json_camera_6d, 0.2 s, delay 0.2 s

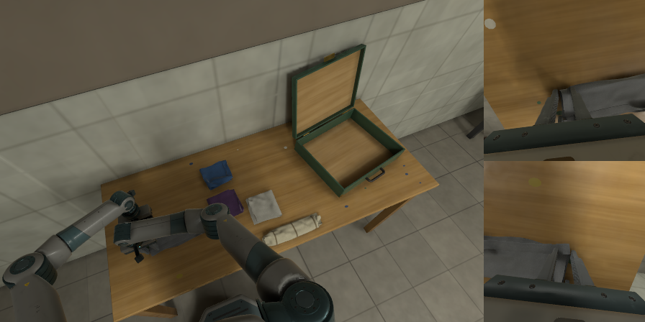R -400 394 1137, 7 51 86, -93 35 -13, 32. L -431 324 1183, 12 65 75, 93 -34 14, 31. Base. Camera 1168, -4 -54 -84
{"right": {"position": [-0.400, 0.394, 1.137], "rotation": [0.361, 0.788, -0.499, -0.930, 0.346, -0.127], "gripper": 0.032}, "left": {"position": [-0.431, 0.324, 1.183], "rotation": [-0.344, -0.685, 0.642, 0.931, -0.338, 0.138], "gripper": 0.031}, "base": [0.000, 0.000, 0.000]}

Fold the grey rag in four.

{"right": {"position": [-0.394, 0.394, 1.141], "rotation": [0.362, 0.788, -0.498, -0.929, 0.352, -0.117], "gripper": 0.023}, "left": {"position": [-0.427, 0.324, 1.186], "rotation": [-0.343, -0.682, 0.646, 0.929, -0.347, 0.128], "gripper": 0.022}, "base": [0.000, 0.000, 0.000]}
